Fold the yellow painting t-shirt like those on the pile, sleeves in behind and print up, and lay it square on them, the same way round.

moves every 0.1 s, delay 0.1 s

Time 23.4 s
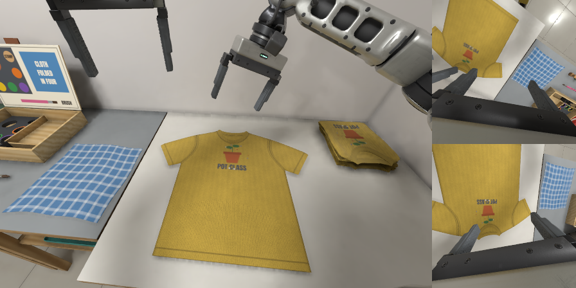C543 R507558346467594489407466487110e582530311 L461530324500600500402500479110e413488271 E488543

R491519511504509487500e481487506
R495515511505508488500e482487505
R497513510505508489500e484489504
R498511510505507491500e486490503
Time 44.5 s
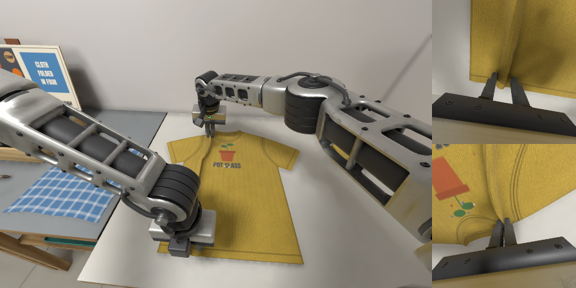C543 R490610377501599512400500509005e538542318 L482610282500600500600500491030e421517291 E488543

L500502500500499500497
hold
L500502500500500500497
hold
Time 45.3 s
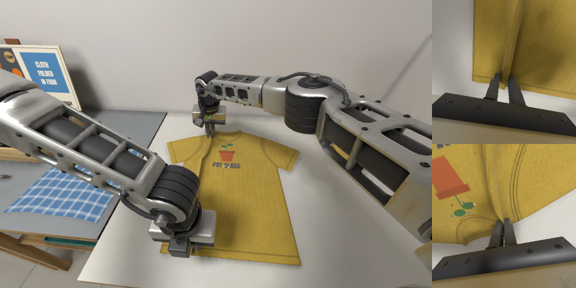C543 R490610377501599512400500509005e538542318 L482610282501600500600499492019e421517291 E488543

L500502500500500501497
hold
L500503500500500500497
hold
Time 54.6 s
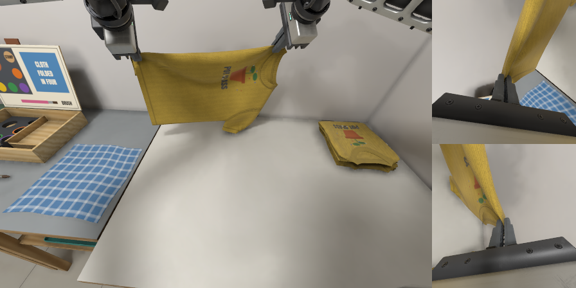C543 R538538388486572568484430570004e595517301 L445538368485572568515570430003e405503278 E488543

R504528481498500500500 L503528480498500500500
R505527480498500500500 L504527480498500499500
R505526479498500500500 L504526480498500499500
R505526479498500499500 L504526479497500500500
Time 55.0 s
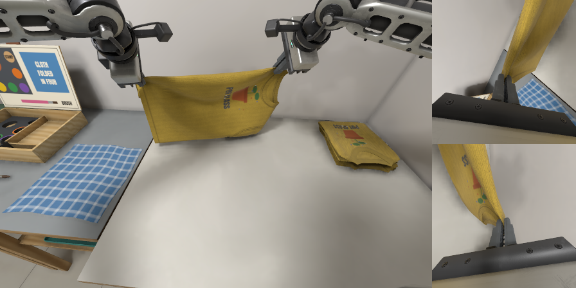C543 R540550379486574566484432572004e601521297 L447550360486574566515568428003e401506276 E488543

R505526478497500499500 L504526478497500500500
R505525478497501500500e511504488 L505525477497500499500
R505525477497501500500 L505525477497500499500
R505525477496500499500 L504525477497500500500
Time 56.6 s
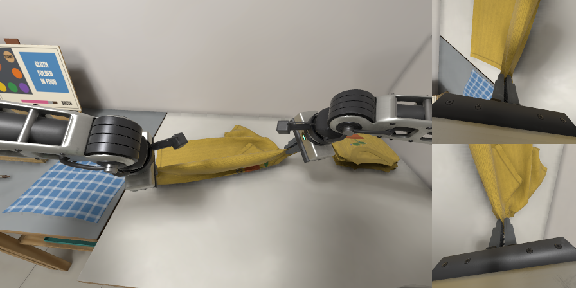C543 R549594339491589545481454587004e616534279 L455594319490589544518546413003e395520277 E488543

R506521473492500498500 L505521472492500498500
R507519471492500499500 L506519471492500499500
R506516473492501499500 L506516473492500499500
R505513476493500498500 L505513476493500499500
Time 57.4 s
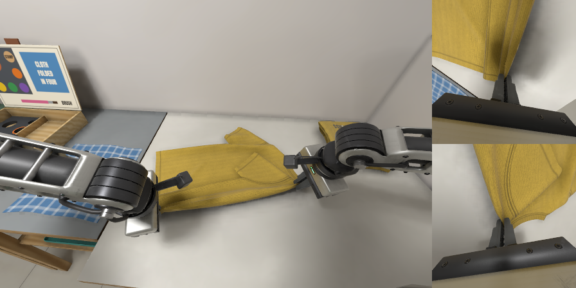C543 R554607319495596527480473594004e619536273 L459606299493596526520527406003e396527279 E488543

L501501495
hold
R500500500
L500500500
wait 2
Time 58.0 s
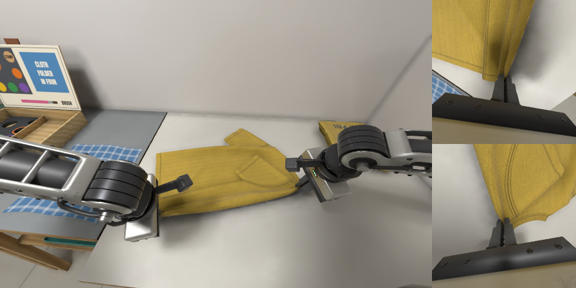C543 R554607317495597525480474594004e619536271 L460607297494597525520525405003e395528279 E488543

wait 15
R500500500500500500536 L500500500500500500536
hold
hold
hold
hold
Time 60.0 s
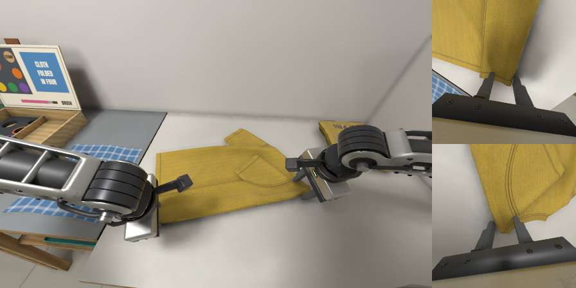C543 R554607317495597525480474594040e619536271 L460607297494597525520526405039e395528279 E488543

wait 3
R500495500499500499500 L500495500499500500500
R500488500498500499500 L500488500498500500500
R500481500496500499500 L500481500496500499500
R500476501495500499500 L500476501495500499500
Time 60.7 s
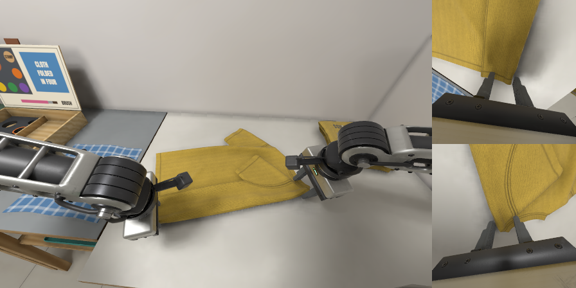C543 R554604317496597524479476595040e619536272 L460604297494597523520524405039e395527279 E488543

R499471506493500499500 L498471505493500499500e494481492
R498469511492500498500 L496468511492500499500e494480491
R496471519493500498500e488488523 L492470519493500498500
R494475525493500499500e485486527 L489475524493500498500
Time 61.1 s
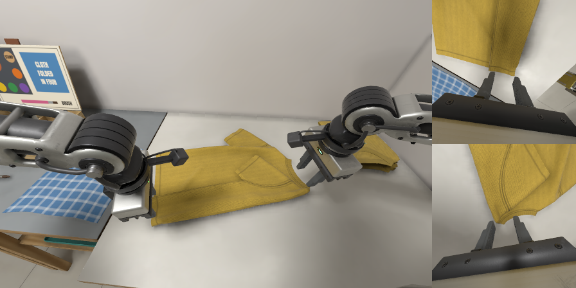C543 R554593319497599514479485597040e618534276 L459592299496599514521515403039e393519276 E488543

R493477529494500499500 L487478528494500499500
R493479529494500499500 L487480529494500499500
R494482526495500499500 L489482525495500499500
R495486522496500499500 L491485521497500499500
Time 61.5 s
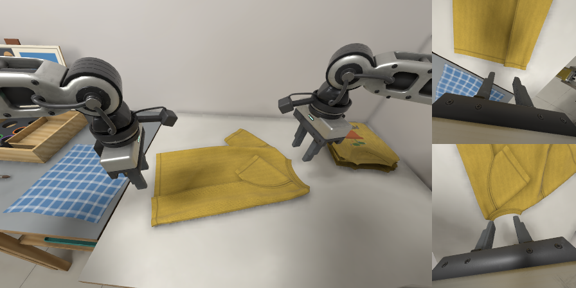C543 R551582331499600505479495598040e611528287 L454582310499600504521504402039e392517274 E488543

R497489517498500499500 L493489515498500500500
R498492512499500499500 L495493511498500500500
R499496506 L498496506
hold
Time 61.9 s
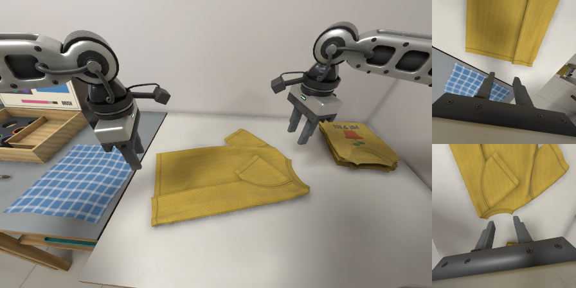C543 R549577338501600500479500598040e605526293 L451577317500600500521500402039e393516275 E488543

hold
hold
R498502505500500500496 L500502503500500500496
R495505510 L500505506
R492507516 L500508510
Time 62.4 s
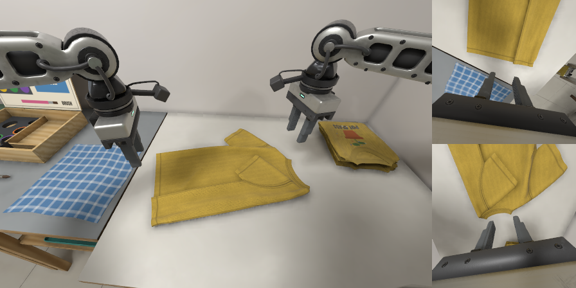C543 R549577340501600500479500598036e605526294 L450577318500600500521500402035e393516275 E488543

R489509521 L501510514
R486511527e480498518 L501513517
R484513531 L501515520
R483514533 L501516521
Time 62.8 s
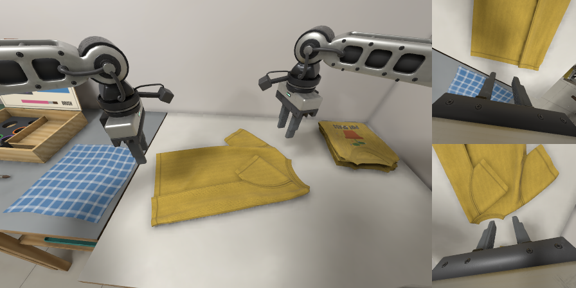C543 R544581348501600500479500598036e598525301 L451581324500600499521500402035e396519278 E488543

R483515533 L501516521
R483515532 L501516521
R482515532 L501516521
R482518531 L502518522
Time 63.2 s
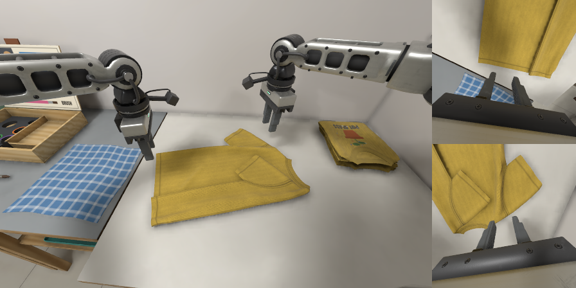C543 R538586361501600500479501598036e585527310 L451587332500600499521499402035e401523283 E488543

R482520529 L502520522
R482523526 L500523521
R482526522 L499526521
R484526517 L498524518
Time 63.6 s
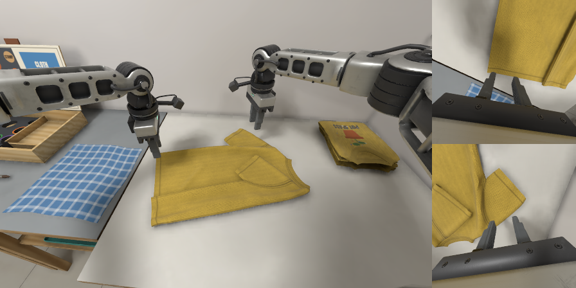C543 R529596375501600499479501598036e570533316 L452597342500600499521499402035e407529287 E488543

R488523512 L497520514
R493517507 L497515509
R496513504 L497511505
R498507502 L499506502
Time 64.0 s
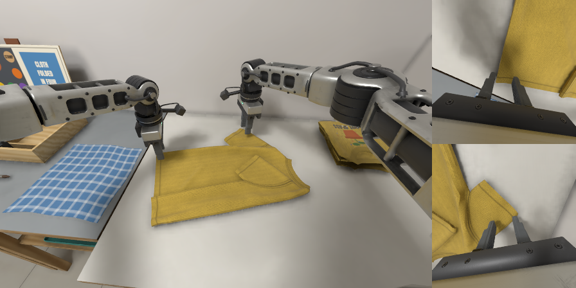C543 R524606380501600500479500598036e558539318 L450606349500600499521499402035e412535290 E488543

L500502500
hold
hold
R500501500 L500501497
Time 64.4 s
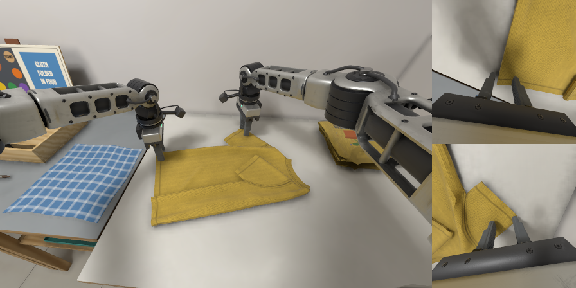C543 R523607381501600500479500598036e557540319 L450607349500600500521500402035e413536290 E488543

R500503500 L500502494
R500504500 L500503495
R500504500 L501504497
R500503500 L500504498
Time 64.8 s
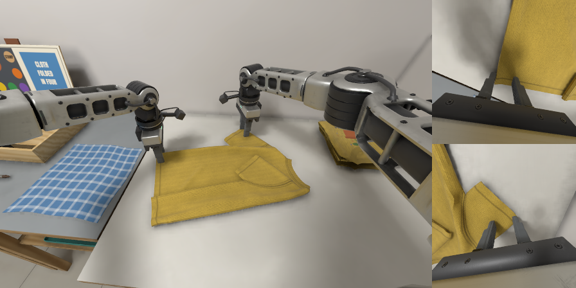C543 R523609381501600500479500598036e557541319 L450608347500600500521500402035e411536289 E488543

R500503500 L500503499
L500502500
L500501500
hold
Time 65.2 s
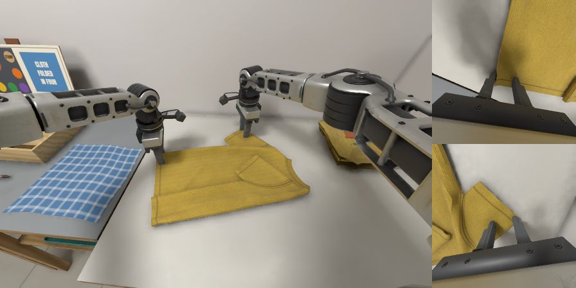C543 R523610381501600500479500598036e557541319 L450610347500600500521500402035e411537289 E488543

hold
R500501500 L500501500
R500502500 L500502500
R500504500 L500503500
R500504500 L500503500
R501505500 L500503500
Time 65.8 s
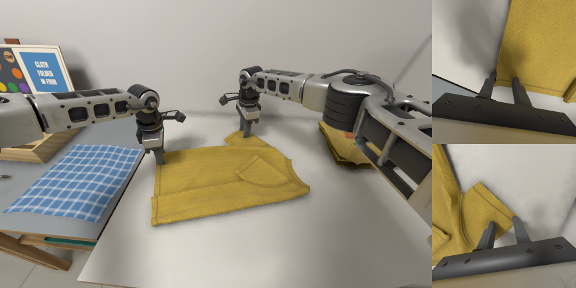C543 R523610381501600500479500598036e556541319 L450610347500600500521500402035e411537289 E488543

L500504500
hold
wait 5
R500505500500500500497 L500504500500500500497
hold
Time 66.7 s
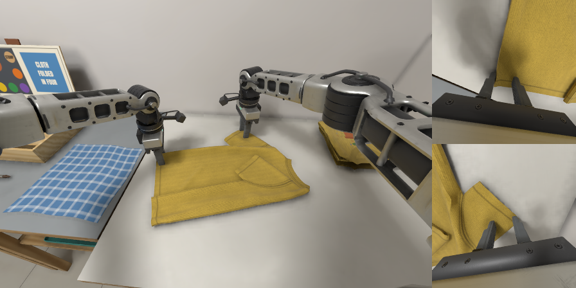C543 R523610381500600500479500598036e556542319 L450610347500600500521500402035e411537290 E488543

R501505500499500500497 L500503500500500501497
hold
R501505500500500499497 L500504501500500500497
hold
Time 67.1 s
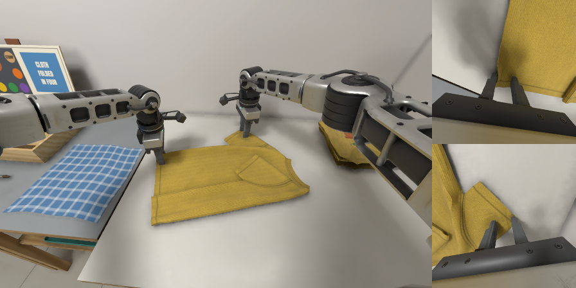C543 R523610381500600500479500598028e556542319 L450610347499600499521500402027e412537290 E488543

R501505500499500500497 L499503501500500500497
R500505500499500500500
R500505499500500500497 L500504501501500500497
hold
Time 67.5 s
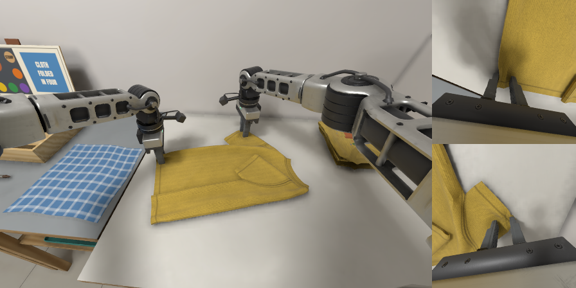C543 R523610381500600500479500598022e556542319 L450610347500600499521499402022e412537290 E488543

R501505500499500500497 L500503500500500500497
hold
R501505500499500499497 L499504501500500500497
hold
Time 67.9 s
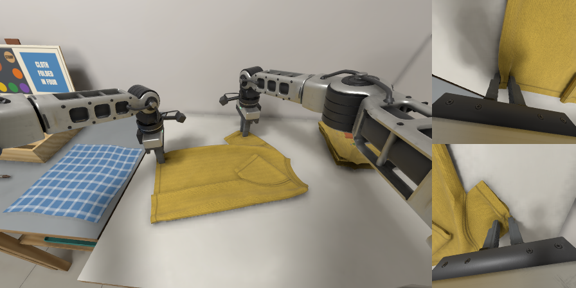C543 R523610381500600500479500598017e556542319 L450610347500600499521499402016e411537290 E488543

R501505500500500500497 L499503501500500500497
R501505499500500500500
R501505499500500500497 L500504501500500501497
hold
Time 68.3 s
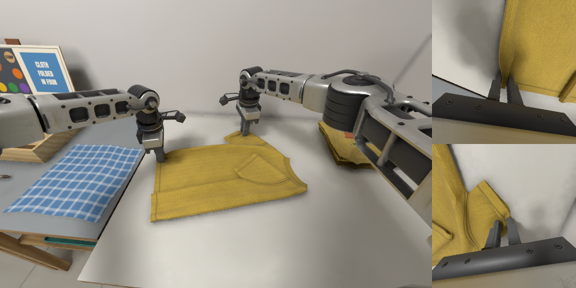C543 R523610381500600501479499598012e557542319 L450610347500600499521499402011e411537290 E488543

R500505500499500499497 L500503500500500500497
hold
R500505500499500500497 L500504500500500500497
hold
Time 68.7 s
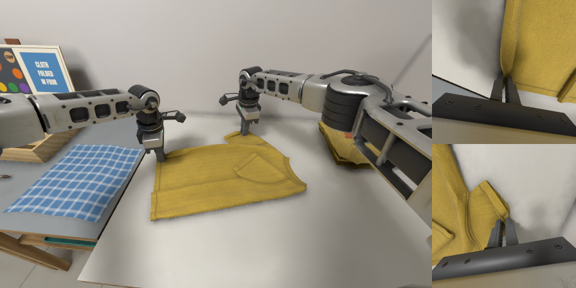C543 R523610381501600500479500598003e556542319 L450610347500600499521499402005e412537290 E488543

L500503500
hold
hold
L500504500500500500508
hold
L500503500
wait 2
R501501499500500500497 L500502500500500500504
R501497499 L500501500
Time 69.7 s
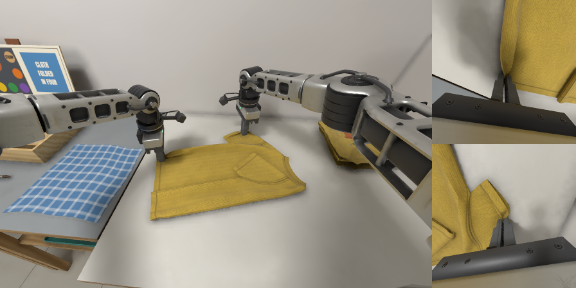C543 R523610381500600500479500598002e556542319 L450610347499600500521500402005e412537290 E488543

R501492499 L500499500501500500500
R501487499501500500504 L499497499
R501482496 L499495499502500500500
R502480493501500500500 L500493498503500500500
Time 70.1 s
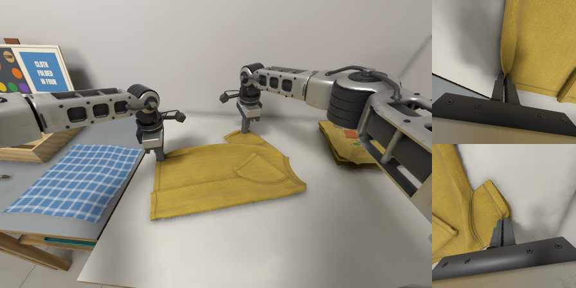C543 R523607380500600501479499598002e559540318 L450610347499600500521501402004e411536289 E488543

R502477490502500501500 L501492498504500501500
R503476487503500501500 L501492497506500501500
R504477483504500501500 L500492496507500502500
R505479481505500501500 L500493494508500502500
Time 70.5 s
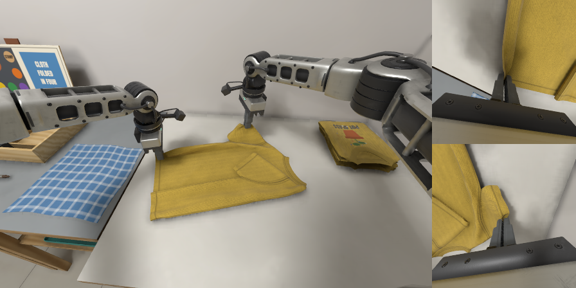C543 R524597376499600504479496598002e568534317 L450606346498600507521507402004e407534287 E488543

R506482479505500501500 L501494494508500501500
R505485477505500501500 L502494494509500501500
R505488475506500501500 L501496493509500502500
R505490474506500502500 L502496493510500502500
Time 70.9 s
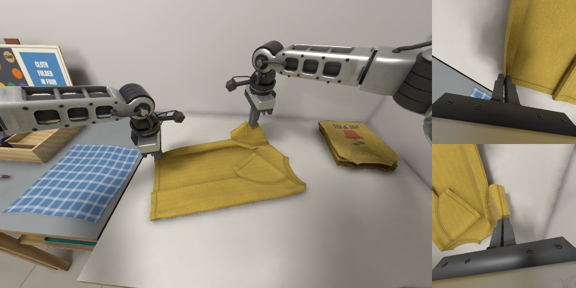C543 R526589367498599512479488597002e581529312 L451603343496598519521520404004e403530285 E488543

R505493473506500502500 L502497493510500502500
R505495473506500501500 L502498493510500502500
R506499473506500501500 L501499493510500502500
R506502473506500501500 L501499493510500502500
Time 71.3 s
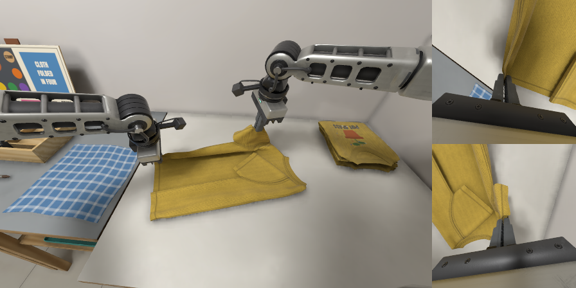C543 R528586357496598521479479596002e592527306 L451602340493595532520533408004e399528282 E488543

R506505473506500501500 L501501493510500503500
R506507474505500501500 L501502493510500503500
R505511475505500502500e516502485 L502503494510500502500
R505514476506500502500e513503486 L501503494509500502504
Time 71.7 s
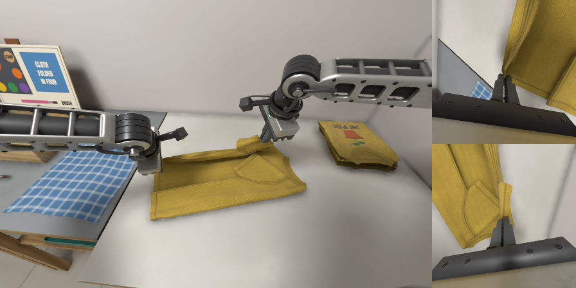C543 R531587344494595531480469593002e601529299 L452602337490587548518549415004e397528281 E488543

R505517478506500501500e512508488 L501504494508500502500
R505520480504500501500 L501505495508500502500
R503520485503500501500 L501506496507500501500
R502520489503500500500 L501506497505500501500
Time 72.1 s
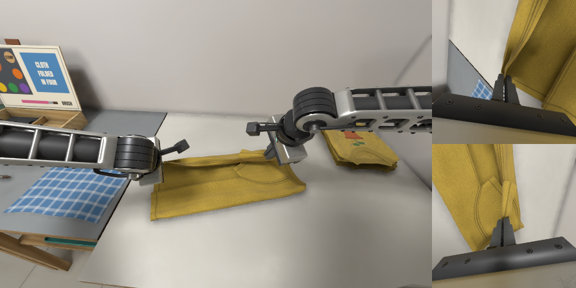C543 R533594336492592538481462590002e606532293 L452604335488581557517559421004e397531281 E488543

R501518493502500500500 L500504498
R501515496 L500504499501500500500
R501511498 L500503500501500500500
R501509499 L500503500
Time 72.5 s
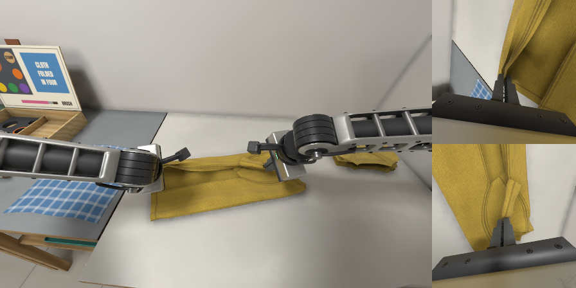C543 R534602331491591541481458589002e607536292 L453606334487577562516564425004e397533281 E488543

hold
hold
hold
R500500501501500500500
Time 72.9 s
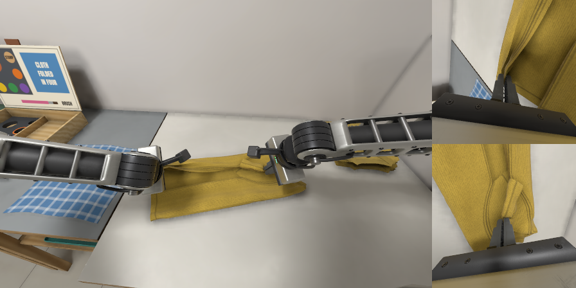C543 R534605331492591541481458589002e607536292 L453607334487577563516564425004e398534281 E488543

hold
hold
hold
R500499500499500500520 L500499500499500500518
R500499499498500500500 L500498499497500499500
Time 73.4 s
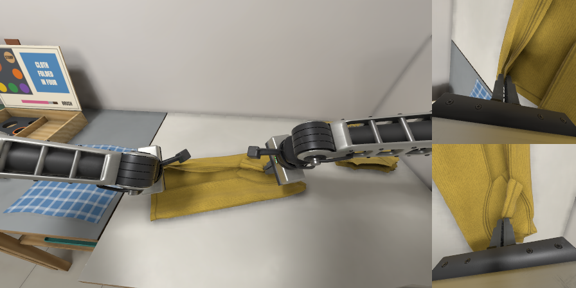C543 R534605331492591541481458589002e607537292 L453607334487577563516564425004e397534281 E488543

hold
R500500500499500500500 L500500500498500500500
R500499499498500499500 L500500499496500500500
R500499498496500499500 L500499498493500499500e501493500
